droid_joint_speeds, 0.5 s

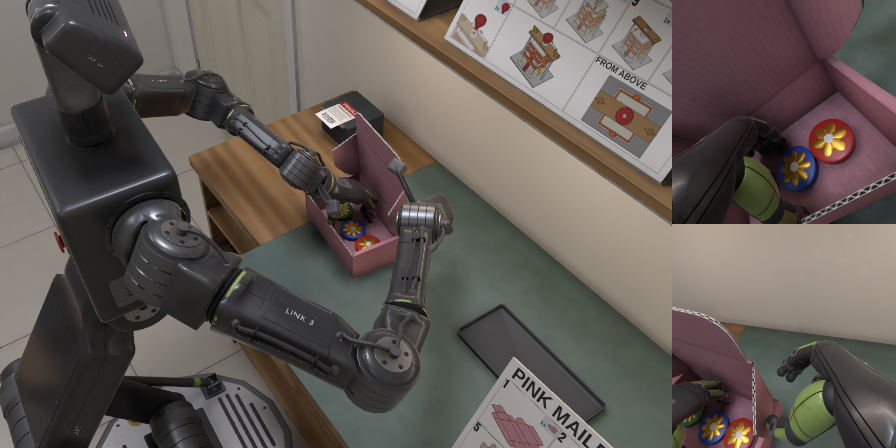R joints 60 51 -71 102 65 -41 64, 532 -114 939, -6 62 -78, 100 2 -6, 49, tips 13 15 124, 24 79 125, 7 79 125, -10 40 66, -21 39 60. L joints 59 24 -88 100 23 -77 81, 483 30 816, 1 1 -100, -100 4 -1, 79, tips 14 2 124, 21 -93 125, 4 -92 125, -12 -94 122, -28 -95 107. Torso joints 441. Base. Camera -70 -857 1893, 35 60 -72, 86 -51 -1

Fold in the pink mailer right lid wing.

[-0.11, -0.05, 0.03, -0.14, 0.52, 0.35, -0.57, 0.45, 0.003, 0.000, 0.002, 0.000, 0.000, 0.000, 0.000, 0.000, 0.000, 0.000, 0.000, 0.000, 0.000, 0.000, 0.000, 0.00, 0.00, 0.00, 0.00, 0.00, 0.00, 0.00, 0.33, 0.002, -0.005, 0.002, 0.000, 0.000, 0.000, 0.002, -0.003, 0.002, 0.000, 0.000, 0.000, 0.000, 0.000, 0.000, 0.000, 0.000, 0.000, 0.000]
